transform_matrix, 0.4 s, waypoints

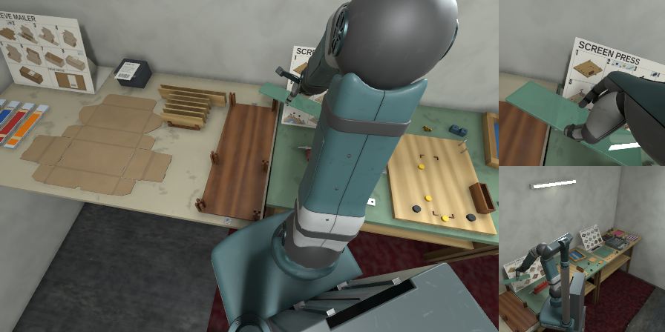R 523 -206 195, 29 22 -93, 60 -80 0, 25, tips 16 19 124, 14 73 125, 6 44 63. Base. Camera 3 149 766, 47 -18 -87, -35 -94 0
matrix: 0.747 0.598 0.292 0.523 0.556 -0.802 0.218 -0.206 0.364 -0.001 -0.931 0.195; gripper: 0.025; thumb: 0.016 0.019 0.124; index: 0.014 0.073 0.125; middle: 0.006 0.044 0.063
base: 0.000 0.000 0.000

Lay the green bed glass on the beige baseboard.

matrix: 0.878 0.310 0.365 0.447 0.288 -0.951 0.115 -0.344 0.383 0.004 -0.924 0.165; gripper: 0.010; thumb: 0.018 0.047 0.116; index: 0.019 0.045 0.116
